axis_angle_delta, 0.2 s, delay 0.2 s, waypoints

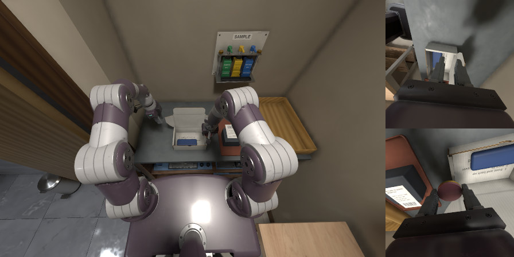R 455 -116 981, 25 -3 -97, 2 100 -3, 57. L 504 189 1074, 2 -20 -98, 100 -2 2, 26. Base. Camera 14 -1 1708, 55 -1 -83, -2 -100 0

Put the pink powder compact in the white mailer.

right position: 3.6 10.9 -1.4; rotation: 0.79 0.59 0.12 1.8; gripper: 5.1
left position: 0.0 0.1 0.0; rotation: -0.19 0.49 0.85 0.8
base: -0.1 0.0 0.0
